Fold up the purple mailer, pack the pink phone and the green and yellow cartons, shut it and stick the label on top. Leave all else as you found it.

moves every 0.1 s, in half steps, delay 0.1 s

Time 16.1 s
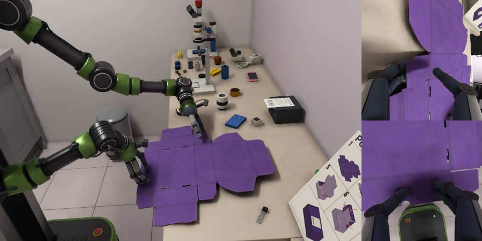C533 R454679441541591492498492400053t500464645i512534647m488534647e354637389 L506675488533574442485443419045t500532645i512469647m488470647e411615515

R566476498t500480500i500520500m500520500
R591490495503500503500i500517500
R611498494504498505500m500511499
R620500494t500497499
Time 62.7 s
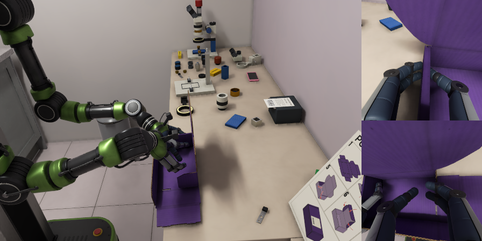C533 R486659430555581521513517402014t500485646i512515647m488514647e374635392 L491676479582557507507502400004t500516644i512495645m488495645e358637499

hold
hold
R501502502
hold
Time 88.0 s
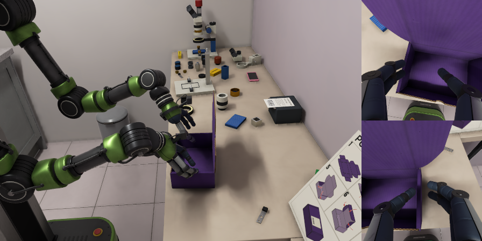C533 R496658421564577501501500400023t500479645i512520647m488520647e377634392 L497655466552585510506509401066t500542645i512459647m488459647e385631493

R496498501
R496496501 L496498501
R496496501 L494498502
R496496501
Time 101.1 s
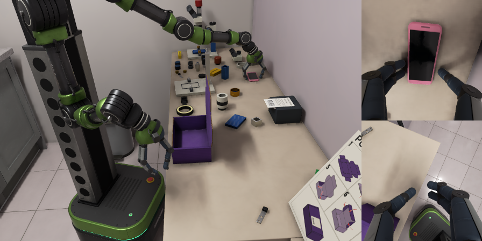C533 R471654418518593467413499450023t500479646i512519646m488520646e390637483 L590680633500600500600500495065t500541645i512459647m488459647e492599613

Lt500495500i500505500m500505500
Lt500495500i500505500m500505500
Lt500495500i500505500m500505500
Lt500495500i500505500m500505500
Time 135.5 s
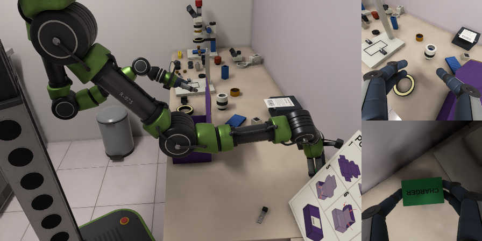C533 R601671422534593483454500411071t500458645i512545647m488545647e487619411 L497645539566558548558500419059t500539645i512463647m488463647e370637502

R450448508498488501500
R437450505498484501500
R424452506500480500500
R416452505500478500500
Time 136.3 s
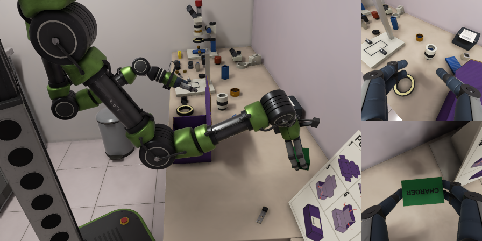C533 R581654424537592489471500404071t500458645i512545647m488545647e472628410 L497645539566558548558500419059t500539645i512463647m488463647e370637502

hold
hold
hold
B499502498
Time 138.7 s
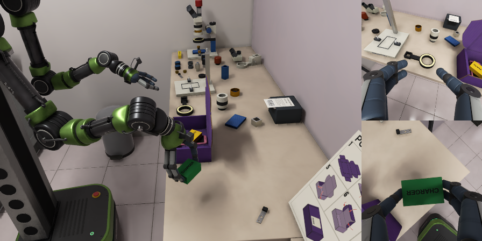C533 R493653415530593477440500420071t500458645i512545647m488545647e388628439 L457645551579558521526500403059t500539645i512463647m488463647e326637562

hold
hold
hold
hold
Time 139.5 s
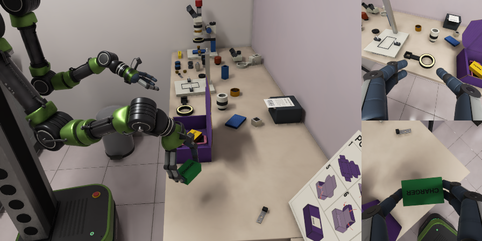C533 R493654414530593477440500420071t500458645i512545647m488545647e388628439 L457645551579558521526500403059t500539645i512463647m488463647e325637562

hold
R497498544500494500500
R496498586500486500500
R497498622500480500500
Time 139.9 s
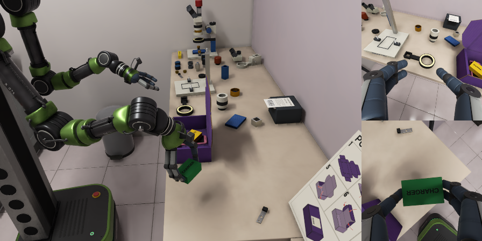C533 R493654417530593478441500419071t500458645i512545647m488545647e388628440 L457645551579558521526500403059t500539645i512463647m488463647e325637562

R497496632500478500500
R497496632500478500500
R496498630500480500500
R496498630502480499500
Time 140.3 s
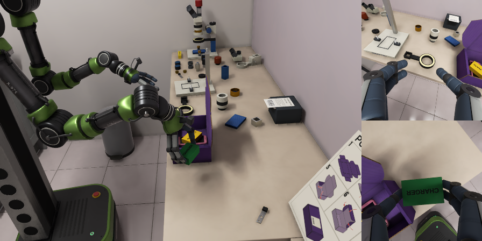C533 R493654439533593481451499413071t500458645i512545647m488545647e386629446 L457645551579558521526500403059t500539645i512463647m488463647e325637562

R496498630502480499500
R496498630502478499500
R498498629500478500500
R498500629501478502500
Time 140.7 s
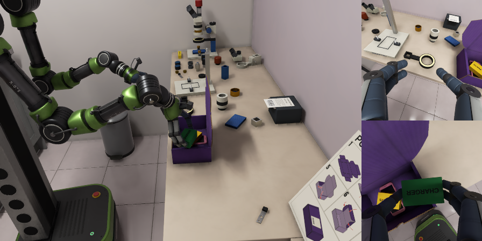C533 R493654461535592485462500407071t500458645i512545647m488545647e385630452 L457645551579558521526500403059t500539645i512463647m488463647e325637562

R498504623501480502500
R500514607503484500500
R504526587502488499500
R509548568
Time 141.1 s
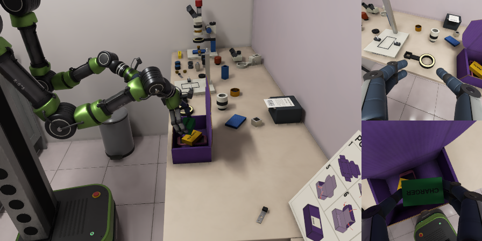C533 R493655481536593489472500404071t500458645i512545647m488545647e386629458 L457645551579558521526500403059t500539645i512463647m488463647e325637562

R511566551
R508574532
R504568515t500507500i500494500m500494500
R501544504t500502500i500498500m500498500
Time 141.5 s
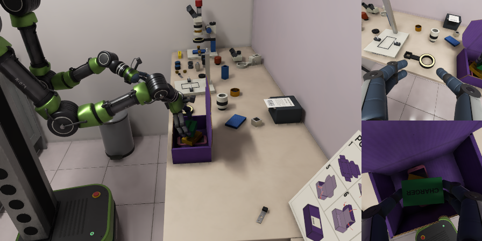C533 R495666490536593490474500403071t500458645i512545647m488545647e387629460 L457645551579558521526500403059t500539645i512463647m488463647e325637562

Rt500499500i500501500m500501500
R497504500t500498500i500502500m500502500
Rt500497500i500503500m500503500
Rt500496500i500504500m500504500
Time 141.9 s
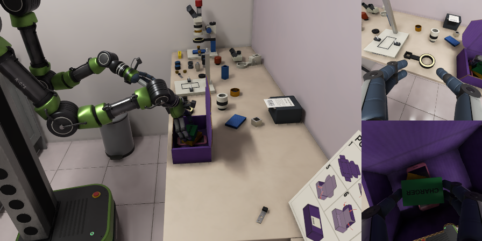C533 R495670490536593491474500403075t500455645i512547647m488547647e386629460 L457645551579558521526500403059t500539645i512463647m488463647e325637562

Rt500493500i500505500m500505500
Ri500502500m500502500
hold
hold
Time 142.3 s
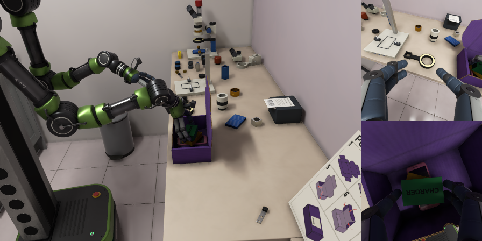C533 R495670490536593491474500403085t500449645i512551647m488551647e386629460 L457645551579558521526500403059t500539645i512463647m488463647e325637562

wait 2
R494484499499488493500 L511498485500500497500
R492470499499476486500 L524496472501502494500
R490458498498466478500 L536494462501502492500
R489454496498464476500 L539492460502504490500
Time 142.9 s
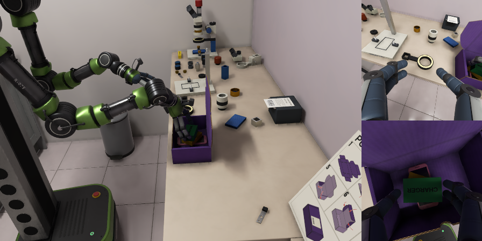C533 R495668490541591493482501402085t500448645i512551647m488551647e385630460 L459645548580556521525500403059t500539645i512463647m488463647e327637562

R488454489498464476500 L538494458502504490500
R489454478498468473500 L537492459502504490500
R494458458499474470500 L537494459502502490500
R496462439499482464500 L538494461502502490500
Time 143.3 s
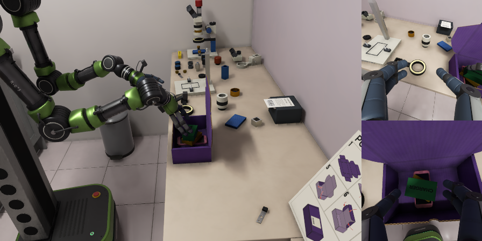C533 R493660488555583502503501400085t500448645i512551647m488551647e380632457 L466644542583552520524500403059t500539645i512463647m488463647e332637561

R498468416501490460500 L539494460502502490500
R499470402503496456500 L539492460501504492500
R501474395503500456500 L538492458501504492500
R501476401502500459500 L536494462501504492500
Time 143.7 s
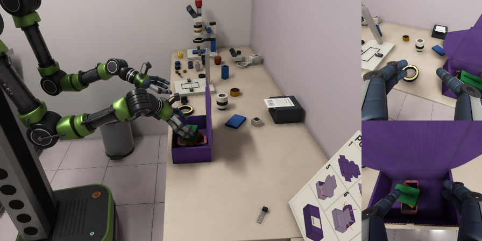C533 R494654474572569507509500400085t500448645i512551647m488551647e372634453 L473643535586547519522500403059t500539645i512463647m488463647e338637559

R501482429501500470500 L524496472
R499488462
hold
hold
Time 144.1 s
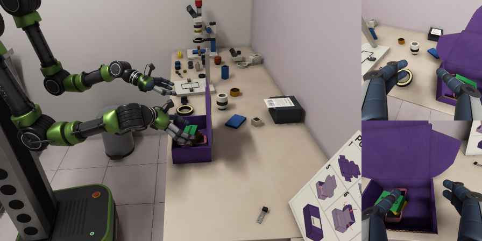C533 R495651463582556508509500400085t500448645i512551647m488551647e366636451 L478642530588544519521499402059t500539645i512463647m488463647e343636558

hold
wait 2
R498500501 L498498501
L498496501
hold
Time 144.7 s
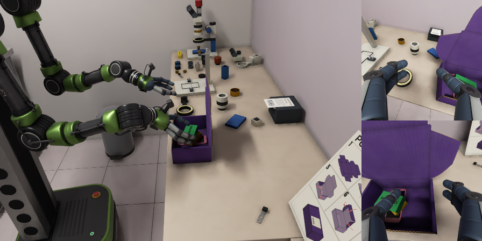C533 R495651463583556507509500400085t500448645i512551647m488551647e365636451 L478642530588544518521499402059t500539645i512463647m488463647e343636558

R498500501
hold
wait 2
R502456512503496485500t500505500i500496500m500496500 L516496479502500496500
R508414522505494472500t500513500i500489500m500488500 L534494456
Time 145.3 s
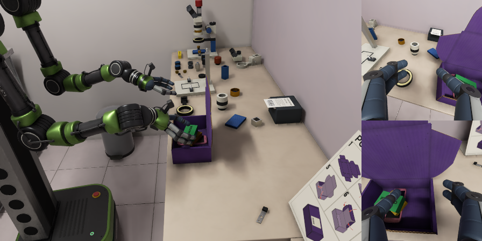C533 R495651463583556508509500400085t500448645i512551647m488551647e365636451 L478642530588544518521499402059t500539645i512463647m488463647e343636558

R510382531507492461500i500488500m500488500 L548492439502502493500
R512376534507490458500t500512500i500488500m500488500 L552492434502502493500
R512376539506490456500t500512500i500488500m500488500 L552492434501504492500
R513378544507490458500t500512500i500488500m500488500 L552492434501504492500
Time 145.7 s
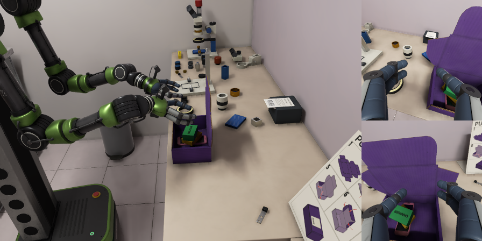C533 R497633468592537514514501401058t500463645i512537647m488537647e365636451 L486641521590540519520500402059t500539645i512463647m488463647e350635555

R515384547505490459500t500512500i500488500m500488500 L552492434501504492500
R520394546506492464500t500512500i500487500m500488500 L554490437502502493500
R530418540504494471500t500503499i500497499m500497499 L552488441502502493500
R542442532503496479500t500510497i500491498m500491498 L553486451501502494500
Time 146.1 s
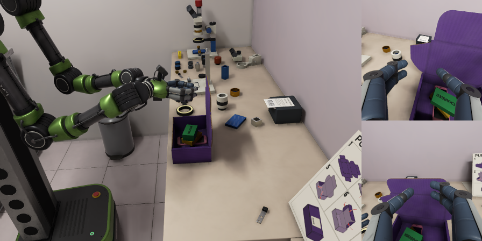C533 R500613476597515519519500402029t500477645i512523647m488523647e368635451 L496639510592536518519500402059t500539645i512463647m488463647e360631550

R567468528503496487500t500501500i500498500m500499500 L552484462
R582486523t500509497i500492498m500492498 L552482475
R568510516t500499502i500499501m500499501 L545486486
R536526509t500504499i500496499m500496499 L537490495
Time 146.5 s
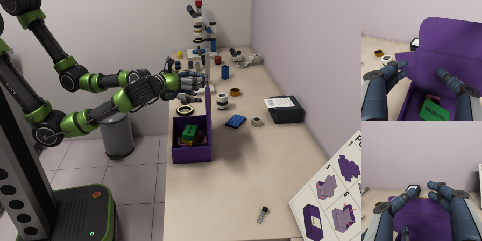C533 R512608480597507521521500402018t500483643i512518645m488518645e378633452 L505637503592534517518500402059t500539645i512463647m488463647e369627545

R505530503t500510497i500491498m500492498 L531494500
R490524500t500498501i500501501m500501501 L526496507
R486524501 L494506531500502500500t500499500
R486534501t500492503m500505502 L462518557500506503500t500504500i500496500m500496500
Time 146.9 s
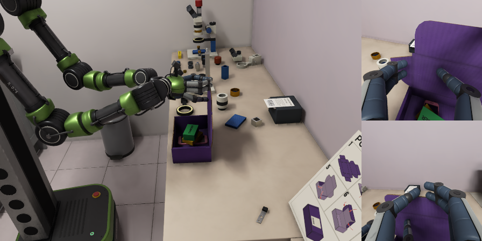C533 R514612481597507522522500402012t500486644i512514646m488516646e380632452 L510636503592534517518500402059t500539645i512463647m488463647e375624543

R488554502 L446530570500516510500
R493574501500500503500m500505501 L453528565500528516500i500496500
R500598500 L468526552501536520500
R507612499m500504501 L478526542501538523500
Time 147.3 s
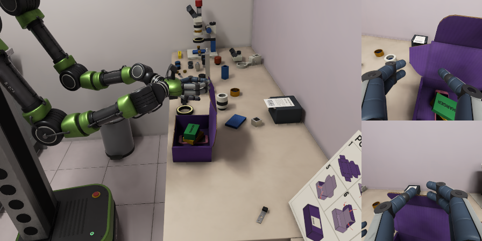C533 R512617481598505522522499402020t500481646i512518647m488518646e378632452 L502641514592540507508501400066t500542645i512460647m488459647e369628549

R512584498 L481520537499540521500
R506574498 L477516535499538521500
R502562499m500504501 L479508525499526514500
R495554497m500504501
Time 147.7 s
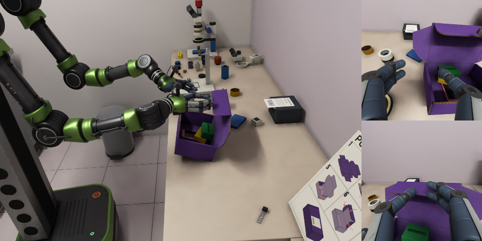C533 R514632481597506522522500402021t500480646i512518647m488518646e377633452 L499645519585551487485500401066t500542645i512459647m488459647e369629555

R469546481500500503500 L495500504500504503500
R441538463499500506500t500496500i500504500m500508501
R430530446497502513500t500488500i500513500m500517501 L500500500
R438520434497502521500t500480500i500522500m500520499
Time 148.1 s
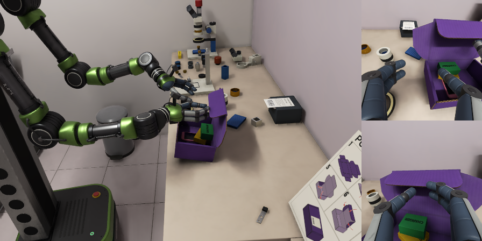C533 R509639478597508522522500402025t500478646i512518646m488524647e373634452 L498645520584553484481500402066t500542645i512459647m488459647e370628557

R458516424494502531500t500481500i500528500m500516499
R472514416492500538500t500488500i500523499m500508499
R480512413490502542500i500508500
R481510412492502543500i500499500
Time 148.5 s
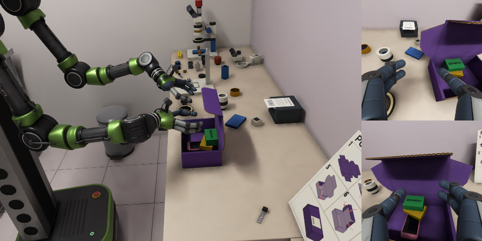C533 R502643465595525521521500402068t500459646i512545646m488541647e367635450 L498645520584553484482500402066t500542645i512459647m488459647e370628556

R481508412492502543500i500495501
R484508417493502542500
R487506441494502531500i500498500
hold
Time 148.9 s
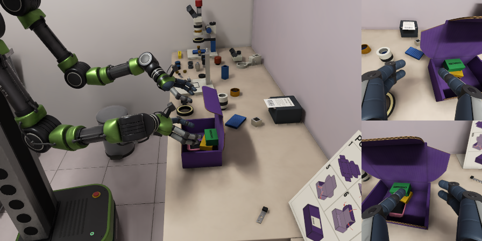C533 R499645450586548518520501402067t500458646i512542647m488541647e372634446 L498645520584553484482500402066t500542645i512459647m488459647e370628556

hold
hold
hold
hold
R519496485 L516498482
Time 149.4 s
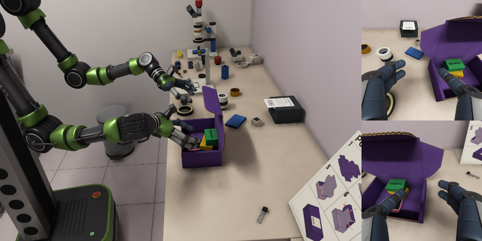C533 R499646448583553517520501402066t500458646i512541647m488541647e374633445 L498645520584553484482500402066t500542645i512459647m488459647e370628556

R539496468498498501500t500497500i500503500m500503500 L534496466t500503500i500497500m500497500
R555496460498494501500 L552496460500504503500
R561498467500488503500 L559498467500510503500t500502500
R568498482501482502500 L567500481500518503500
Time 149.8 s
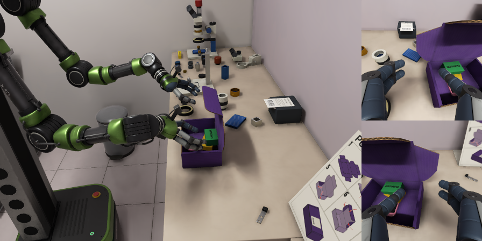C533 R504645444583553518521500402070t500456646i512543647m488543647e380631443 L503645516583553484481500402070t500544645i512457647m488457647e375626555

R576498494500476500500 L575500493500524500500
R582500502500472500500 L581498501499528498500
R580498506500470500500t500504500i500496500m500496500 L580498499499530498500t500496500i500504500m500504500
R558496517500474500500t500511500i500489500m500489500 L555494488499526498500t500493500i500506500m500506500
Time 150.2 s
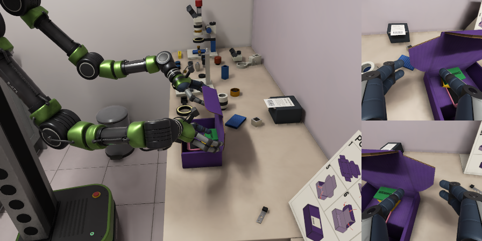C533 R516646442580553528533501406072t500455646i512544647m488544647e396623437 L516646513580554474469500405071t500545645i512457647m488456647e390615554

R529492525500480500500t500505500i500496500m500496500 L528492477500520500500t500494500i500504500m500504500
R503494526500498500500i500498500m500498500 L501494476500502500500t500497500i500503500m500503500
R490492519500514500500t500505500i500495500m500495500 L490494485500486500500t500495500i500509500m500510500
R485496513500526500500i500495500m500495500 L485496491500474500500t500495500i500510500m500511500
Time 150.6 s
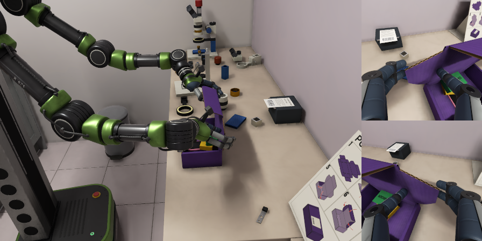C533 R524646445576553538544501410059t500462646i512538647m488538647e407615434 L524645510577553464458499409061t500539645i512461647m488461647e402604554

R486496509499530498500t500509500i500491500m500492500 L485496494500472500500t500492500m500508500
R488498507499528498500i500495500m500499500 L486498496500472500500t500495500i500505500m500499500
R489498506499528498500t500506500i500495500 L489498496500472500500t500495500i500505500m500499500
R489496506500526500500t500505498i500497499m500496499 L489498496500472500500t500495500
